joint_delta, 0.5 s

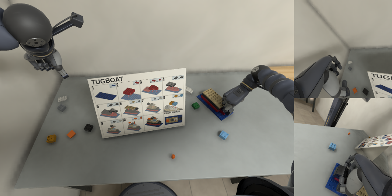R joints 54 54 -68 41 110 -95 -132, 459 -488 45, -1 0 -100, -39 92 0, 16, tips 17 26 106, 17 68 108, 6 45 63, -10 43 56, -22 42 51. L joints 119 47 -110 118 72 -93 107, 515 235 343, 1 0 -100, -77 -63 0, 22, tips 16 -21 107, 17 -73 107, 6 -44 74, -10 -40 66, -21 -39 60. Torso joints 722. Base. Camera 122 -8 666, 60 -8 -79, -13 -99 0

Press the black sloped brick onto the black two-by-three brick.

R499470498445492500471485t501512496i503485494m500500500r499500499l501500500 L498493500492501500498501m500500500r500499500l500500500 T499 B500500500
